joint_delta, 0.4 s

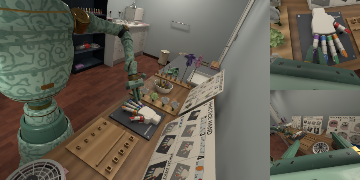R joints -37 53 60 130 -69 59 -65, 369 -356 361, 69 70 -20, 72 -70 5, 110. L joints 58 81 -87 114 49 -36 -128, 454 379 61, 57 -15 -81, -27 -96 -2, 13. Torso joints 344. Base. Camera 802 -255 572, -44 73 -53, 78 60 18

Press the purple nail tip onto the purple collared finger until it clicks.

R500501500500500500501500 L500498499498501500499511 B500500500
